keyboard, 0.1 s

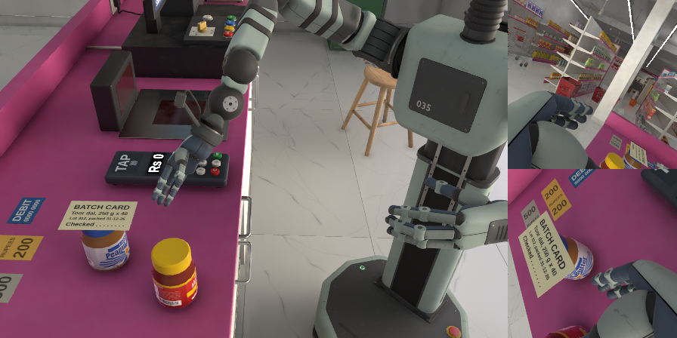R -156 556 641, -25 30 -92, -55 74 39, 81, tips 12 -11 103, 18 87 105, 3 90 106, -11 90 103. L 211 384 429, -72 16 67, 69 9 72, 81, tips 13 10 103, 18 -89 104, 3 -89 105, -11 -90 102. Camera 707, 1 62 79, 100 -1 0

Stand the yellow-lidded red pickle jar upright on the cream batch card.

R> d2 s4 i2 q2 j3
